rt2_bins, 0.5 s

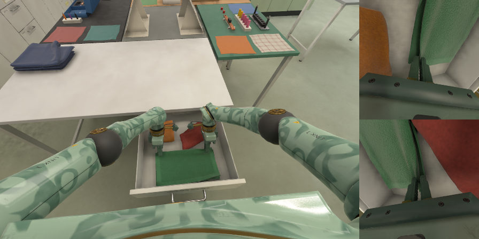R 400 -171 709, -44 1 -90, 90 -1 -44, 8. L 399 67 711, -44 1 -90, -90 2 44, 4. Base. Head -5 56. Camera 120 -7 1412, 56 -5 -83, -9 -100 0

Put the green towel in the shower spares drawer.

0 128 128 128 128 128 128 202 128 128 128 128 128 128 210 128 128 128 128 128
